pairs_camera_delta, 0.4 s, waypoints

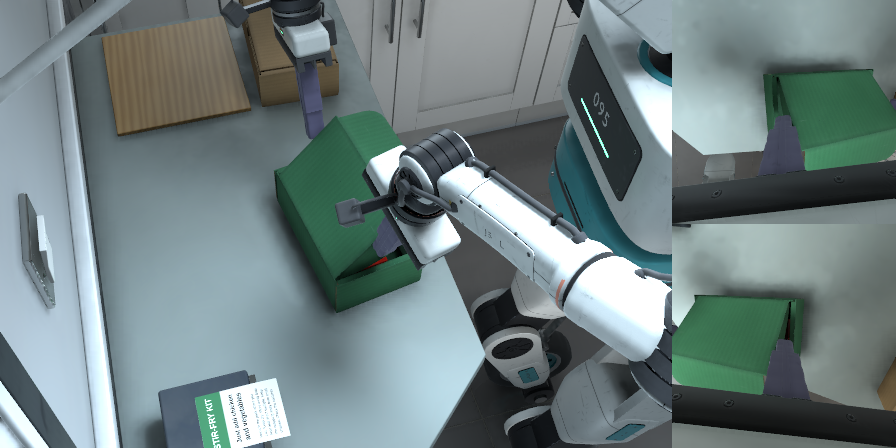R -30 -137 1192, 12 80 58, -29 -54 79, 0. L 63 27 1073, -14 32 94, -48 -85 22, 0. Base. Camera 1931, 0 -59 -81

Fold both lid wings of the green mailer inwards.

R: position x=+14 y=+13 z=+18 rotation rx=-1.0 ry=+0.8 rz=-0.7 | L: position x=+9 y=+5 z=+24 rotation rx=+1.2 ry=+0.7 rz=+0.6 | base forward=+0 left=+0 turn_left=+0.0
